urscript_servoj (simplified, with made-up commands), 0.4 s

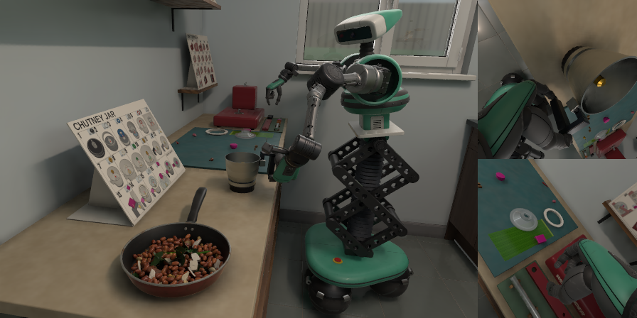R joints 93 85 -82 123 82 -56 15, 470 -275 960, 0 0 -100, 91 42 0, 16, tips 15 25 124, 16 69 125, 6 43 74, -10 40 66, -22 39 60. L joints 105 41 130 54 -98 -103 19, 410 554 885, 37 -93 -5, -11 -10 99, 45, tips 15 -7 124, 15 -89 126, 7 -45 63, -10 -43 56, -22 -42 51. Torso joints 225. Base. Camera 357 1590 1244, 15 -94 -32, -99 -17 3
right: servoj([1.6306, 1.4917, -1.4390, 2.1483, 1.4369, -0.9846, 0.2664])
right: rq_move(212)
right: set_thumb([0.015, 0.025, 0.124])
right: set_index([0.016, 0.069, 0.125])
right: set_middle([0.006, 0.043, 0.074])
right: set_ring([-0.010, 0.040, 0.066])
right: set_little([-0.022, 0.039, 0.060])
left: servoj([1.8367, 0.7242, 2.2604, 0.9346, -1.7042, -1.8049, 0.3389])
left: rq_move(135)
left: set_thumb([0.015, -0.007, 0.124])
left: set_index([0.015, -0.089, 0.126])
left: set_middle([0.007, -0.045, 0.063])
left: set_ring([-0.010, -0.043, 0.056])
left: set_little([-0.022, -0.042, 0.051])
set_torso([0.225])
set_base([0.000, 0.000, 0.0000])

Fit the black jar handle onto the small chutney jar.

right: rq_move(214)
left: servoj([1.8064, 0.7269, 2.2591, 0.8880, -1.7180, -1.8305, 0.4137])
left: rq_move(174)
left: set_thumb([0.015, -0.030, 0.122])
left: set_index([0.016, -0.067, 0.125])
set_base([0.000, 0.000, -0.0003])
